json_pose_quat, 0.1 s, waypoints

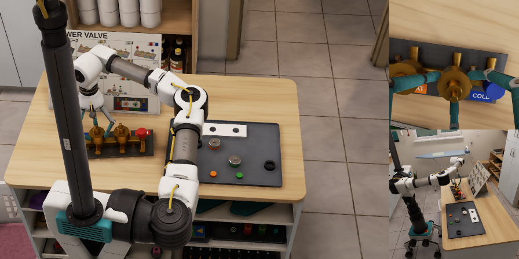R 505 179 71, 0 0 -100, 10 100 0, 50, tips 0 -31 199, 27 15 199, -27 16 199. Base. Camera -690 -415 1495, 66 14 -74, 21 -98 1
{"arm": {"position": [0.505, 0.179, 0.071], "rotation": [0.000, -0.049, -0.999, 0.001], "gripper": 0.050, "thumb": [0.000, -0.031, 0.199], "index": [0.027, 0.015, 0.199], "middle": [-0.027, 0.016, 0.199]}, "base": [0.000, 0.000, 0.000]}

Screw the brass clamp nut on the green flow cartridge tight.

{"arm": {"position": [0.505, 0.179, 0.072], "rotation": [0.000, -0.074, -0.997, 0.001], "gripper": 0.036, "thumb": [0.000, -0.018, 0.196], "index": [0.010, 0.007, 0.195], "middle": [-0.011, 0.006, 0.195]}}
